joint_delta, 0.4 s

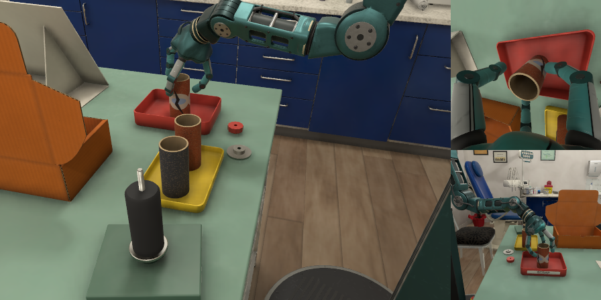R joints -15 9 86 -31 -40 -135, 571 91 937, 37 7 -93, -91 24 -35, 75, tips 0 -47 153, 39 23 153, -40 23 153. Torso joints 834. Base. Camera -33 720 1320, 48 -67 -56, -80 -60 4

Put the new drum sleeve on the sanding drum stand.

R497493599549425430501t500500500i500500500m500500500 B500500500
